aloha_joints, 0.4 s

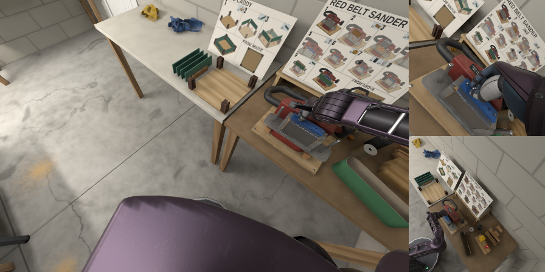R joints 95 53 -115 113 41 -65 92, 530 -207 176, 6 -2 -100, 97 -23 6, 2, tips 13 32 104, 20 46 105, 5 47 105, -8 34 53, -18 33 48. Torso joints 724. Base. Head 19 61. Camera 112 18 627, 46 15 -88, 32 -95 0
[1.660, 0.918, -2.002, 1.974, 0.713, -1.132, 1.597, 0.03, 0.013, 0.032, 0.104, 0.020, 0.046, 0.105, 0.005, 0.047, 0.105, -0.008, 0.034, 0.053, -0.018, 0.033, 0.048, 0.724, 0.000, 0.000, 0.000, 0.324, 1.069]

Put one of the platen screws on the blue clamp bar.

[1.658, 0.918, -2.003, 1.972, 0.711, -1.131, 1.598, 0.07, 0.013, 0.029, 0.104, 0.020, 0.049, 0.105, 0.005, 0.049, 0.105, -0.008, 0.034, 0.053, -0.017, 0.033, 0.048, 0.724, 0.000, 0.000, 0.000, 0.324, 1.069]
